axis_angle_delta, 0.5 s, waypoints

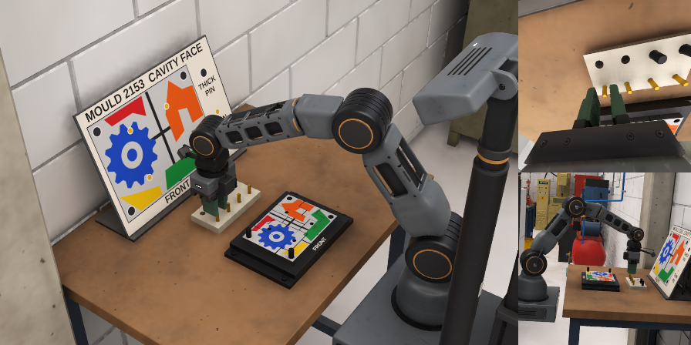R 537 126 60, 0 0 -100, 0 -100 0, 19. Base. Camera -335 1098 1165, 48 -63 -62, -80 -60 -2

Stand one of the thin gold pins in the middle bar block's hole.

position: 0.1 0.1 -2.0; rotation: 0.95 0.22 0.21 0.1; gripper: 1.5
base: 0.0 0.0 0.0
